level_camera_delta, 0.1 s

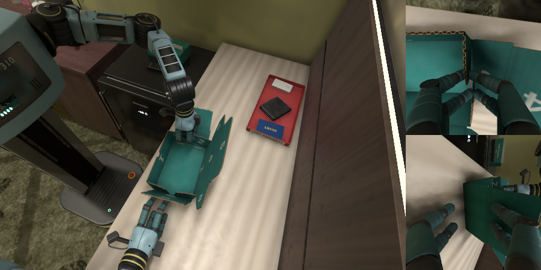R -104 620 130, 22 41 89, 10 -91 39, 57, tips 19 -37 131, 19 36 131, -19 35 131, -19 -36 131. L -24 625 389, 9 99 -8, 27 5 96, 0, tips 18 -2 125, 19 -15 128, -19 -7 127, -19 7 127. Base. Camera 1534, 4 84 54, 100 -4 0

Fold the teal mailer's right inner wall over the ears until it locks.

R506493520499500501504t500499500i500503500m500503500r500497500 L499506495500500500500t500483487i500517493m500512493r500487493 B500500500
